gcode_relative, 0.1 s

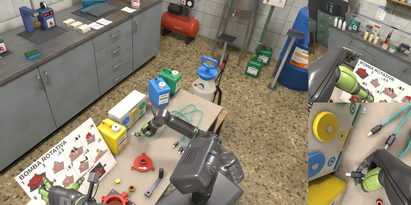R 590 -167 54, 29 77 -57, 36 -63 -68, 3, tips 13 35 124, 16 61 125, 7 45 62, -10 43 56, -22 42 51. L 336 340 405, 79 -33 -52, -48 -86 -18, 96, tips 15 12 123, 21 -106 124, 4 -106 125, -13 -107 122, -28 -104 102. Base. Camera -193 432 1180, 55 -50 -66, -64 -76 4

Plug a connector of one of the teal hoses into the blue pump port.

T1 G91 G1 X5.4 Y2.3 Z-1.3 A0.4 B1.3 C-2.5 S0.0
